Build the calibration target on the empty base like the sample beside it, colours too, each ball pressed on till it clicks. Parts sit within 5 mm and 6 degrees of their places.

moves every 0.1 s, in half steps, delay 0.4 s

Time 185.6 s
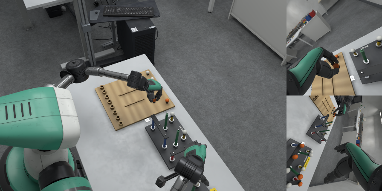C551 R553721350553585496486513598096t515488623i521606624m504606625r487607622l472604602e483698267 L517761457500600500419500441013t515468625i524441626m506439625r490457556l478459551e425737482

L499524494
hold
L500502500
hold
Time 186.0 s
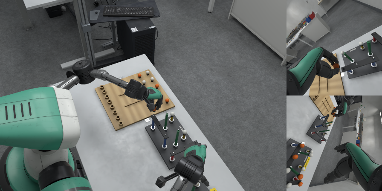C551 R553721349553585496486513598096t515488623i521606624m504606625r487607622l472604602e483698267 L517755439500600501419501441013t515468625i524441626m506439625r490457556l478459551e434734477

hold
hold
L499500502
L499500502
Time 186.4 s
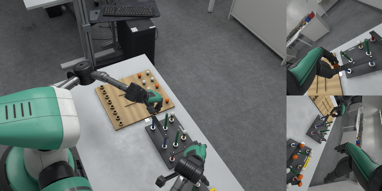C551 R553721350553585496486513598096t515488623i521606624m504606625r487607622l472604602e483698267 L517758438500600501419501441013t515468625i524441626m506439625r490457556l478459551e434736477

L499500502
hold
hold
hold
L500510500
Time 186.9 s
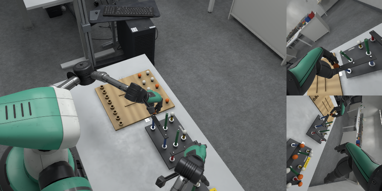C551 R553721350553585496486513598096t515488623i521606624m504606625r487607622l472604602e483698267 L517758438500600501419500441013t515468625i524441626m506439625r490457556l478459551e434736477

L501518498
L500524497
L500518500
L499512502
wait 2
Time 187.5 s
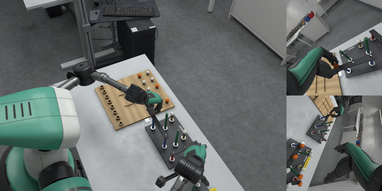C551 R553721350553585496486513598096t515488623i521606624m504606625r487607622l472604602e483698267 L517761438500600501419500441013t515468625i524441626m506439625r490457556l478459551e434737477

hold
L500502500t502490497i499507498m500503499
L500500500t501496499i500502499m500501499
L500496500t500501500i500499500m500499500
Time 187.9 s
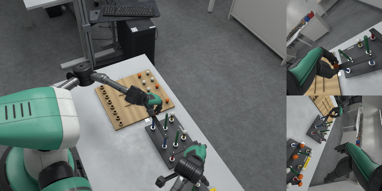C551 R553721350553585496486513598096t515488623i521606624m504606625r487607622l472604602e483698267 L517763439500600501419501441013t515468625i524441626m506439625r490457556l478459551e433738477

L500494500t500501500i499499500m500499500
Lt500502500i499498500m500498500
Lt500502500i500498500m500497500
Lt500505499i500493499m500494500r500501501l500501501
Lt500503499m500496500r500501502l501502503
Li499496499m500499500r500502506l500502505
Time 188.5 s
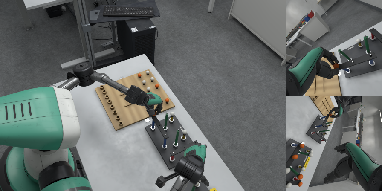C551 R553721350553585496486513598096t515488623i521606624m504606625r487607622l472604602e483698267 L517762439500600501419500441015t515469625i525440626m506438625r490457556l478459551e433738477

Lr500501504
Lt500495500i500505500m500504500r500501507l500501506
Lt500496500m500504500l501500504
Li500505500m500504500
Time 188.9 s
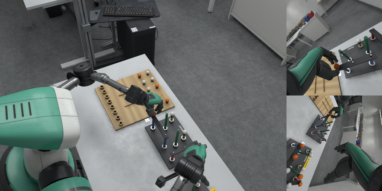C551 R553721350553585496486513598096t515488623i521606624m504606625r487607622l472604602e483698267 L517762439500600501419500441025t515473624i524434626m506433625r490458557l478460552e433738477

Lt500497501i500506500m500504501
Li500505500m500504500
Lt500496500i500505500m500505500
Lt500500499i500501500m500506500
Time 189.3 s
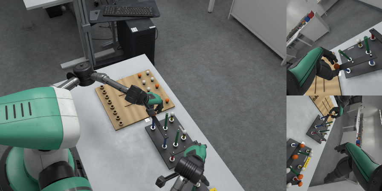C551 R553721350553585496486513598096t515488623i521606624m504606625r487607622l472604602e483698267 L517762439500600501419500441019t515470624i524436626m506436625r490460565l478461559e433738477

Lt500496499i499502499m500501500
Lt501487497i499506498m500504498r500500499l500500499
Lt502477493i498510497m499507496r500500497l500500497
Lt502479493i498509497m499508496l501500497
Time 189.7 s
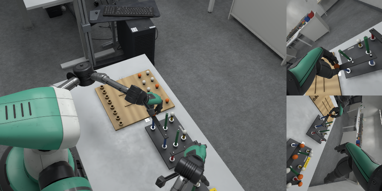C551 R553721350553585496486513598096t515488623i521606624m504606625r487607622l472604602e483698267 L517762439500600501419500441013t515469625i524441626m506440625r490460566l479461559e433738477

Lt502480493i498510496m499510495r500500497
Li498511496r500500497l501499498
Lt503480493l501499498
Lt503479493m500510495r500500497l500500498
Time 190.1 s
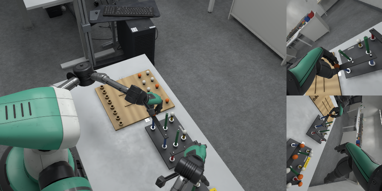C551 R553721350553585496486513598096t515488623i521606624m504606625r487607622l472604602e483698267 L517762439500600501419500441010t515467625i524443626m506441626r490460564l478461558e433738477

Lt503479492r500499497l500500498
L498504499t503478492i497511496m500511495l500500498
L498510499r500499498l500499498
L497516498t503477491i497512495m500512494r500499498l500499498
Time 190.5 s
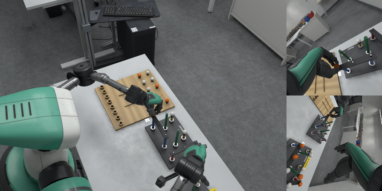C551 R553721350553585496486513598096t515488623i521606624m504606625r487607622l472604602e483698267 L517762439500600501419500441009t514466624i524443625m505441625r490460561l479460555e433738477

L497524498t503474489i497514494m500513493
L497530498r500499499l500499499
L497536500i497513495m499512494r500499499
L497536500
